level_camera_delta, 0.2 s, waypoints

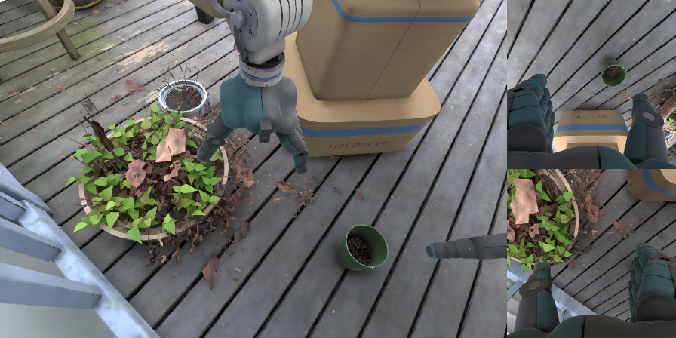R 25 404 291, 0 100 0, 99 0 12, 156, tips 0 -96 181, 43 93 184, 14 93 184, -14 93 184, -43 93 184. L 440 405 111, -2 98 20, -99 0 -12, 156, tips 0 97 180, 43 -93 183, 14 -93 183, -14 -93 183, -43 -93 183. Camera 729, 6 85 52, 100 -6 0

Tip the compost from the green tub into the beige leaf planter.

R500502501500500500500t500500500i500500500m500500500r500500500l500500500 L500503501501500500500
